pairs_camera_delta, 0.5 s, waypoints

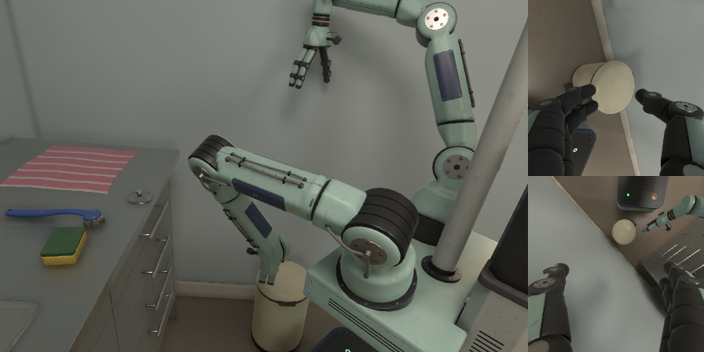R 171 -343 1218, -9 89 46, -70 27 -66, 152, tips 0 -92 177, 15 90 178, -15 90 178. L 22 332 1279, -2 42 91, 21 -89 41, 65, tips 0 44 177, 15 -43 178, -15 -43 178. Camera 1442, 9 -89 -46

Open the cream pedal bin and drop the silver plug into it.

R: position x=+0 y=+0 z=+0 | L: position x=+78 y=+159 z=+65 rotation rx=+11.0 ry=-5.7 rz=-7.2 thumb thumb_x=+0 thumb_y=+0 thumb_z=+0 index index_x=+0 index_y=+0 index_z=+0 middle middle_x=+0 middle_y=+0 middle_z=+0
